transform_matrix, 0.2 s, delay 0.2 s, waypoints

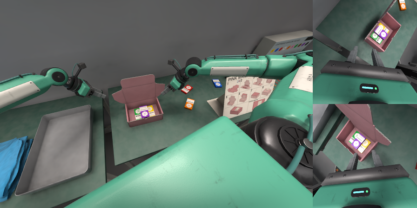R 503 -305 221, 37 43 -82, 61 -78 -13, 44. L 642 29 231, 6 -57 -82, -96 -25 10, 44. Base. Head -29 52. Camera 120 -37 680, 54 -30 -78, -48 -88 0
right matrix: 0.704 0.605 0.371 0.503 0.449 -0.785 0.428 -0.305 0.550 -0.134 -0.824 0.221; gripper: 0.044
left matrix: 0.263 -0.963 0.059 0.642 -0.784 -0.249 -0.569 0.029 0.563 0.104 -0.820 0.231; gripper: 0.044
base: 0.000 0.000 0.000
head: -0.501 0.900

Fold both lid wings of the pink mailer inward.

right matrix: 0.393 0.871 0.296 0.524 0.601 -0.487 0.634 -0.374 0.697 -0.071 -0.714 0.209
left matrix: -0.110 -0.987 -0.117 0.660 -0.722 0.161 -0.673 0.006 0.683 0.011 -0.730 0.213
